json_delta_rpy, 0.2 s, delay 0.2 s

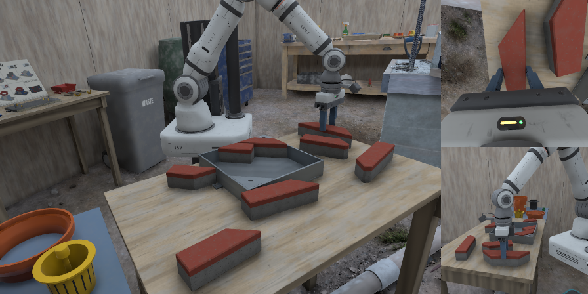R 124 505 59, 0 -1 -100, 77 -64 0, 50. Base. Camera 1146 319 416, -90 -18 -39, -17 98 -7

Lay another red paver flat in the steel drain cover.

{"arm": {"position": {"x": 6.3, "y": -4.3, "z": 30.5}, "rotation": {"roll": -0.2, "pitch": 0.1, "yaw": -2.4}, "grip": 0.34}}
